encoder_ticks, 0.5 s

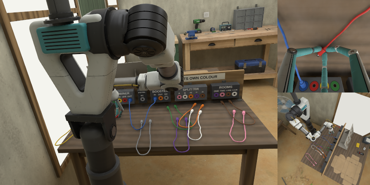R joints 52 7 -92 96 36 -86 22, 489 145 13, 26 4 -96, 35 93 13, 11, tips 0 -13 199, 9 8 198, -7 7 197. Torso joints 482. Base. Camera -497 -338 616, 87 29 -40, 27 -96 -11
2639,2130,1001,3138,2461,1072,2303,11,0,-13,199,9,8,198,-7,7,197,482,0,0,2048

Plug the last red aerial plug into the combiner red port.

2660,2136,1009,3171,2484,1047,2277,0,0,3,193,-7,-7,190,3,-9,192,482,0,0,2048
